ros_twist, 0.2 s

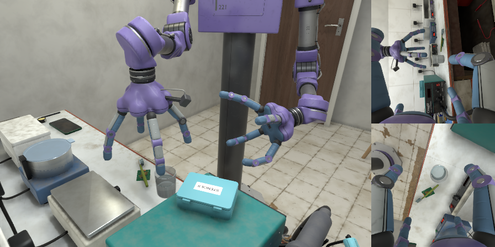R 737 -114 888, 0 0 -100, 64 -76 0, 195, tips 0 -109 179, 110 0 179, 0 108 180, -111 0 178. L 588 98 870, 61 -77 -17, -64 -35 -68, 186, tips 0 65 176, 140 0 160, 0 -140 160, -74 0 179. Camera 1251 175 1231, -85 -31 -43, -33 94 -2

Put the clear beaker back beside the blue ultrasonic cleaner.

right_twist: {linear: {x: 0.001, y: 0.003, z: 0.000}, angular: {x: 0.02, y: -0.03, z: 0.02}}
right_gripper: {position: 0.194}
right_thumb: {thumb_x: 0.000, thumb_y: 0.036, thumb_z: 0.000}
right_index: {index_x: -0.026, index_y: 0.000, index_z: -0.001}
right_middle: {middle_x: 0.000, middle_y: -0.027, middle_z: -0.002}
right_ring: {ring_x: 0.026, ring_y: 0.000, ring_z: -0.001}
left_twist: {linear: {x: 0.000, y: 0.000, z: 0.000}, angular: {x: 0.00, y: 0.00, z: 0.00}}
left_gripper: {position: 0.186}
left_thumb: {thumb_x: 0.000, thumb_y: 0.000, thumb_z: 0.000}
left_index: {index_x: 0.000, index_y: 0.000, index_z: 0.000}
left_middle: {middle_x: 0.000, middle_y: 0.000, middle_z: 0.000}
left_ring: {ring_x: 0.000, ring_y: 0.000, ring_z: 0.000}
